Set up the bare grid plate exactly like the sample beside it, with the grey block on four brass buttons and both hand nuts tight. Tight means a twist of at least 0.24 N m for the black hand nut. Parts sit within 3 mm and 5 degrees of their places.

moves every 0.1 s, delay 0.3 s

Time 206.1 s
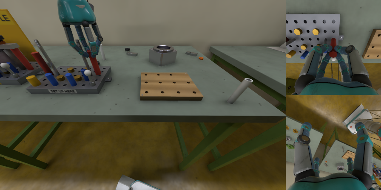C541 R623461252500600500405500531126t500427623i572500623m500572623r428500623e636441189 L457528331500600500571500570015t500513623i513500623m500485623r486500623e389472308

hold
L499500499
hold
Lt500491496i485500493m499515492r516500492
L500499499t500497499i495500498m500505498r506500498
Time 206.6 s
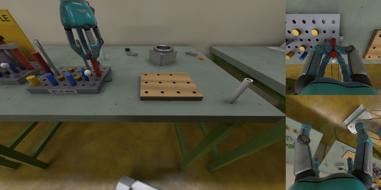C541 R623461252500600500405500531126t500427623i572500623m500572623r428500623e636441189 L457530331500600500571500570015t500513623i513500623m500485623r486500623e389473308

Lt500501500i501500500m500499500r499500500
L500498499t500502500i502500500m500498500r498500500
Lt500503500i503500500m500497500r497500500
L499496500t500504500i504500500m500496500r496500500
L499492500t500509500i509500500m500491500r491500500
L500477500m500493500r493500500
L500464501
